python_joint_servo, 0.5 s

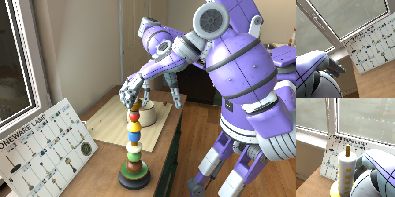R joints 128 31 -101 124 57 -79 138, 479 4 369, 23 44 -87, 88 -47 0, 54, tips 15 12 125, 23 80 125, 6 81 125, -10 42 56. L joints 94 47 -31 102 75 -105 17, 493 230 481, 0 0 -100, -91 42 -1, 96, tips 15 12 123, 21 -106 124, 4 -106 125, -13 -107 122. Torso joints 492. Base. Camera 675 669 722, -31 -84 -44, -94 34 3
right.servo_j([2.230, 0.543, -1.769, 2.167, 0.996, -1.385, 2.402])
right.gripper.move(0.054)
right.move_thumb(0.015, 0.012, 0.125)
right.move_index(0.023, 0.080, 0.125)
right.move_middle(0.006, 0.081, 0.125)
right.move_ring(-0.010, 0.042, 0.056)
left.servo_j([1.646, 0.825, -0.537, 1.785, 1.308, -1.829, 0.292])
left.gripper.move(0.096)
left.move_thumb(0.015, 0.012, 0.123)
left.move_index(0.021, -0.106, 0.124)
left.move_middle(0.004, -0.106, 0.125)
left.move_ring(-0.013, -0.107, 0.122)
torso.move(0.492)
base.move(0.000, 0.000, 0.000)

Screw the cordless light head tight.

right.servo_j([2.210, 0.761, -1.824, 1.963, 1.497, -0.698, 1.166])
right.gripper.move(0.059)
right.move_thumb(0.015, 0.009, 0.125)
right.move_index(0.023, 0.083, 0.125)
right.move_middle(0.007, 0.083, 0.125)
right.move_ring(-0.010, 0.040, 0.064)
left.servo_j([1.644, 0.825, -0.539, 1.786, 1.306, -1.829, 0.292])
